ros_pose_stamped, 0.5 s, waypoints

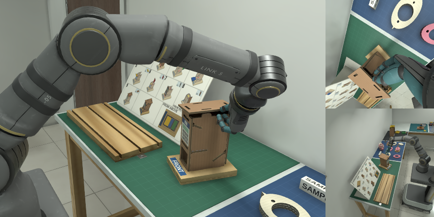R 561 -39 168, 27 94 -20, -4 -20 -98, 4, tips 13 31 105, 18 48 106, 3 48 106. Base. Camera 34 -547 473, 52 76 -38, 83 -56 3
pose: {position: {x: 0.5609, y: -0.0387, z: 0.1682}, orientation: {x: -0.767, y: 0.102, z: -0.095, w: 0.626}}
gripper: {position: 0.0040}
thumb: {thumb_x: 0.0127, thumb_y: 0.0313, thumb_z: 0.1049}
index: {index_x: 0.0181, index_y: 0.0483, index_z: 0.1057}
middle: {middle_x: 0.0032, middle_y: 0.0475, middle_z: 0.1058}
base: {forward: 0.0000, left: 0.0000, turn_left: 0.000}

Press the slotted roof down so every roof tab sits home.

pose: {position: {x: 0.5603, y: -0.0156, z: 0.2088}, orientation: {x: -0.873, y: 0.115, z: -0.121, w: 0.459}}
gripper: {position: 0.0000}
thumb: {thumb_x: 0.0137, thumb_y: 0.0416, thumb_z: 0.1030}
index: {index_x: 0.0172, index_y: 0.0398, index_z: 0.1041}
middle: {middle_x: 0.0032, middle_y: 0.0418, middle_z: 0.1049}
base: {forward: 0.0001, left: 0.0000, turn_left: 0.000}
